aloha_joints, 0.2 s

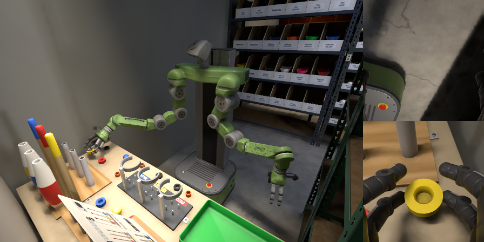R joints 32 -4 63 52 47 -65 77, 683 -457 671, 88 -8 -47, -9 -100 0, 34, tips 18 -25 146, 18 25 147, -18 29 147, -18 -29 147. L joints 74 -26 76 58 127 139 -108, 187 561 514, 0 0 -100, 94 33 0, 126, tips 18 74 147, 18 -74 147, -18 -74 147, -18 74 147. Torso joints 350. Base. Camera 1044 641 1341, -68 -57 -45, -63 78 -5
[1.289, -0.456, 1.327, 1.016, 2.222, 2.420, -1.878, 1.00, 0.018, 0.074, 0.147, 0.018, -0.074, 0.147, -0.018, -0.074, 0.147, -0.018, 0.074, 0.147, 0.561, -0.063, 1.099, 0.905, 0.814, -1.138, 1.343, 0.27, 0.018, -0.025, 0.146, 0.018, 0.025, 0.147, -0.018, 0.029, 0.147, -0.018, -0.029, 0.147, 0.350, 0.000, 0.000, 0.000]

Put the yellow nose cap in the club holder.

[1.289, -0.456, 1.327, 1.016, 2.222, 2.420, -1.879, 1.00, 0.018, 0.074, 0.147, 0.018, -0.074, 0.147, -0.018, -0.074, 0.147, -0.018, 0.074, 0.147, 0.485, -0.168, 1.214, 0.983, 0.740, -1.200, 1.484, 0.28, 0.018, -0.026, 0.146, 0.018, 0.026, 0.147, -0.018, 0.022, 0.147, -0.018, -0.024, 0.147, 0.350, 0.000, 0.000, 0.000]
